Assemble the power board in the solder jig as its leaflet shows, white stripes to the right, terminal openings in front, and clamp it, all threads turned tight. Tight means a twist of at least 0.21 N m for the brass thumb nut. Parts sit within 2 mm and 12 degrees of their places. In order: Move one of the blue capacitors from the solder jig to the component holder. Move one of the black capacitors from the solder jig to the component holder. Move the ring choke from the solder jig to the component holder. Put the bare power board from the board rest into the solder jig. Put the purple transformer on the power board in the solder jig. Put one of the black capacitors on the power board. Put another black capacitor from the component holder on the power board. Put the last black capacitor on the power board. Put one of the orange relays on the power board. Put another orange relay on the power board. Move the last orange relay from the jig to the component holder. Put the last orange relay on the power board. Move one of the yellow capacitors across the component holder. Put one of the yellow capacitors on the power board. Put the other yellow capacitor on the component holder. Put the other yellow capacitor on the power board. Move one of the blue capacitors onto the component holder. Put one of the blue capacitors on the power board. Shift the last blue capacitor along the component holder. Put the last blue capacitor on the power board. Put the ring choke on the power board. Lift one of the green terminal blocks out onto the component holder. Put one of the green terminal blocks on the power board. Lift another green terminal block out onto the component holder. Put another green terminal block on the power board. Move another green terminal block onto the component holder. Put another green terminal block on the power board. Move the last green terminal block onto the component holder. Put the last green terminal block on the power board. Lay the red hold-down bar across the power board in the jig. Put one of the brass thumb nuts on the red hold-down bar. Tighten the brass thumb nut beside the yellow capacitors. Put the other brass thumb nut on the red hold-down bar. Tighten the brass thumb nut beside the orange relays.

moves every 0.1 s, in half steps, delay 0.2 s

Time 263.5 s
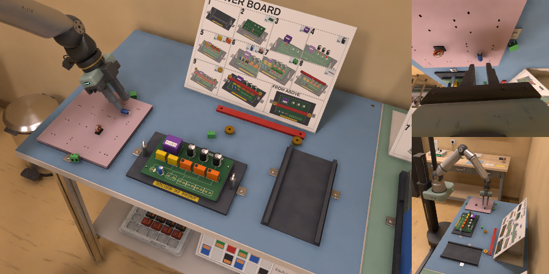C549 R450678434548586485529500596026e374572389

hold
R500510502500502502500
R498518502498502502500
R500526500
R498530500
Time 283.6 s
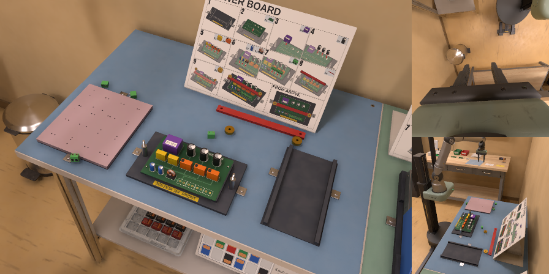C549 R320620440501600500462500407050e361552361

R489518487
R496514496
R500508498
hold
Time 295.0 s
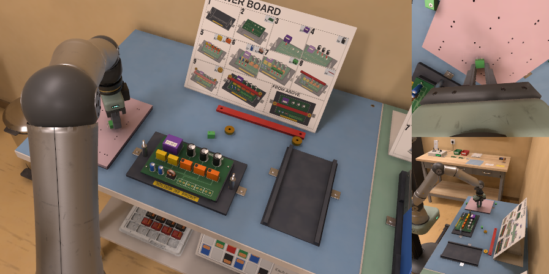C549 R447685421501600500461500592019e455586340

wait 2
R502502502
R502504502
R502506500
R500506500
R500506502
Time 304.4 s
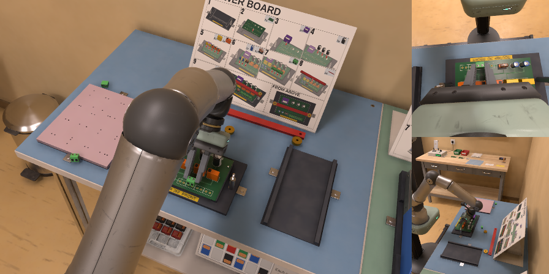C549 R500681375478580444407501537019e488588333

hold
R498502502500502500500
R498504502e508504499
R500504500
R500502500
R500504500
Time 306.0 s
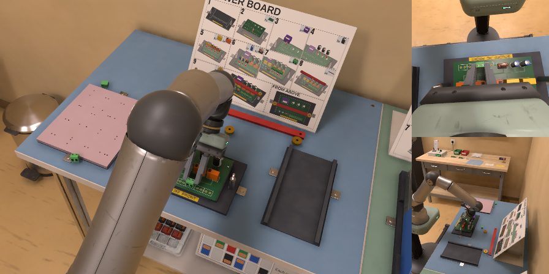C549 R499682375478580444407501538019e490589334

hold
R500502500500500502510
R500502500500500500509
hold
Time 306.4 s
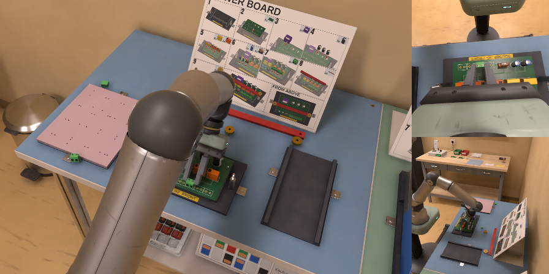C549 R499683375478580444407501538019e490589334

hold
hold
hold
R500494500
R500488500
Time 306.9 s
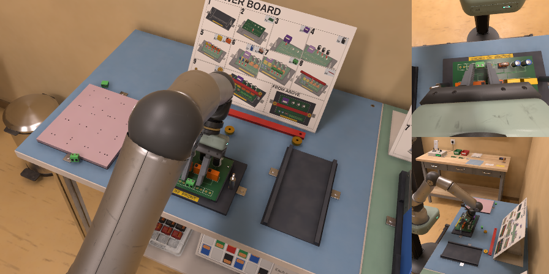C549 R499683375478580444407501538028e490589334

R500480500
R498472500502500500500
R484468505508496501500
R465468507514492501500
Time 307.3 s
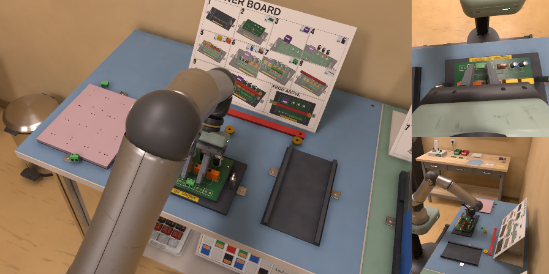C549 R499680375478580444407500538028e489588333

R445474512516492499500
R427478517518490497505
R406484523522488498500
R392488528524486498500
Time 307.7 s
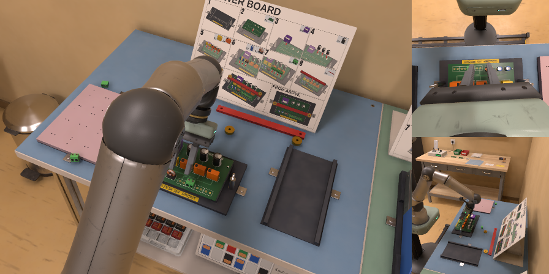C549 R488673378482586453405497531033e481581326

R386492530524486498500
R382496529524486498500
R380500527524486496500
R382504527522486496500
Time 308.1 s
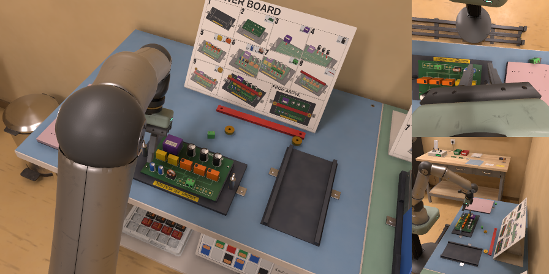C549 R463671384488594468402494520033e470576321

R386508528522484496500
R394512526522484496500
R410516522520488495500
R431520517518490495500
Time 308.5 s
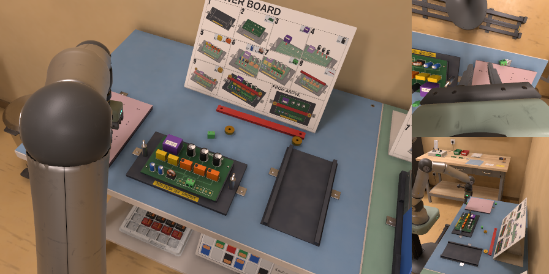C549 R440673389494598482400496509033e464575321

R453522511514490495500
R471522506510492497500
R486518505506496498500
R496512502
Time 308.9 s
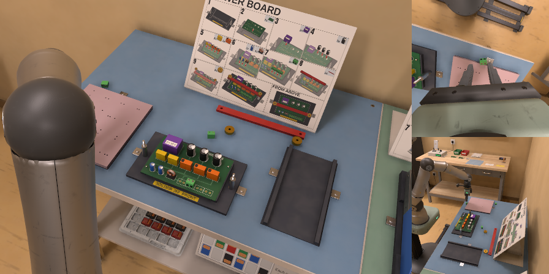C549 R426678393499600494400499500033e458576323

R500506500502500500500
hold
R500500500
hold
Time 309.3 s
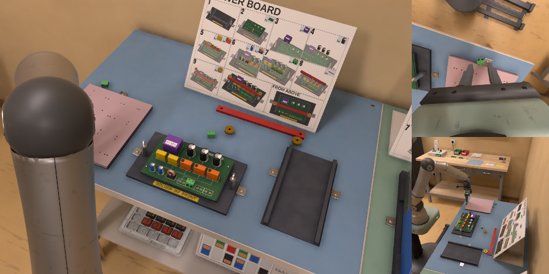C549 R425679393500600496400500499033e458576323

hold
R500508500498500500500
R498518502
R498526502498498500500
R500530500
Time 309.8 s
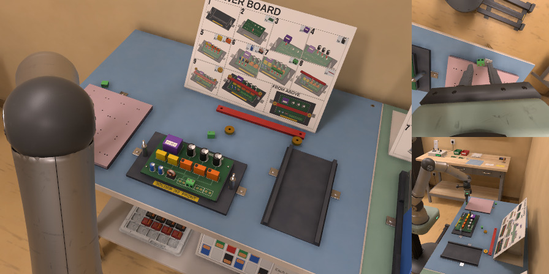C549 R425681393500600495400500499033e458577325

R500524500
R500514500
hold
hold
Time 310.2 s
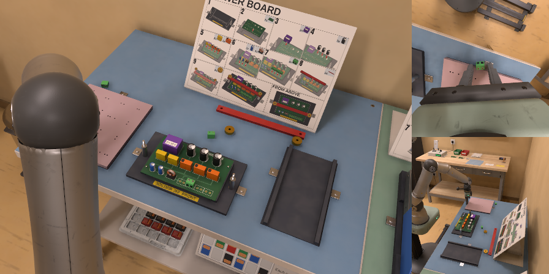C549 R425686393500600495400500498033e458578328

R500500500500500500467
hold
hold
hold
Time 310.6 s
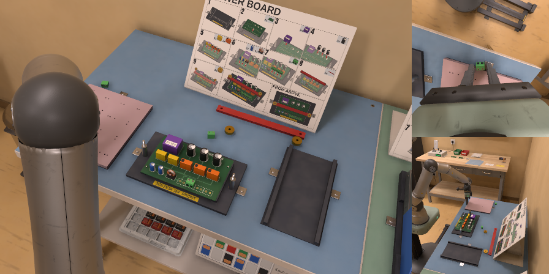C549 R425686393500600495400500498019e458578328

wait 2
R500496500
R500490500
R500482500
R500476502500502500500
R505470508506514498500
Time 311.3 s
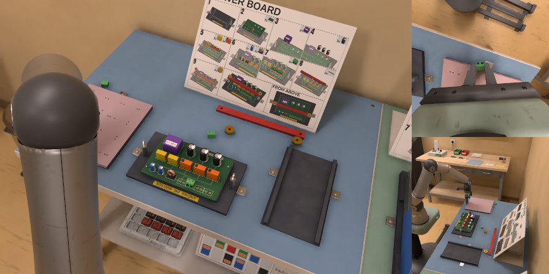C549 R425685393500600495400500498019e458578327

R513468517512526497500
R520478532518540495500
R523496542523546494500
R520512534518538495500
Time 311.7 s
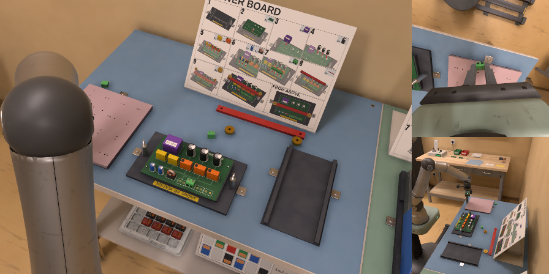C549 R427678396501600501401501512019e457576322

R511518517512524499500
R506518506506512500500
R500512502
hold
